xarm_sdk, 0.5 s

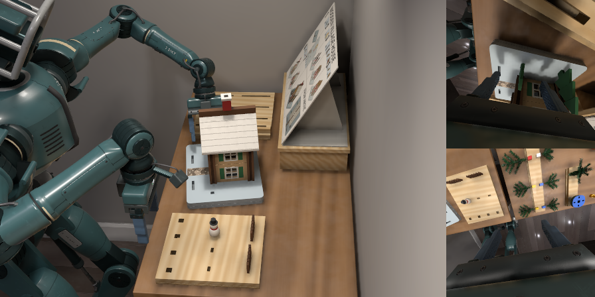R 423 -322 329, 0 0 -100, 0 -100 0, 84. L 440 322 77, 8 -43 -90, 98 17 1, 84. Base. Camera 739 -1220 1202, -13 79 -60, 99 12 -6
right.set_servo_cartesian([423.3, -322.4, 328.5, -180.0, 0.0, 0.0])
right.set_gripper_position(649)
left.set_servo_cartesian([439.8, 321.8, 76.8, 179.6, 25.8, 99.9])
left.set_gripper_position(646)
base.move(0.0, 0.0, 0.0)

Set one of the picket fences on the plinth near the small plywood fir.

left.set_servo_cartesian([406.7, 330.8, 116.9, 179.7, 23.8, 95.4])
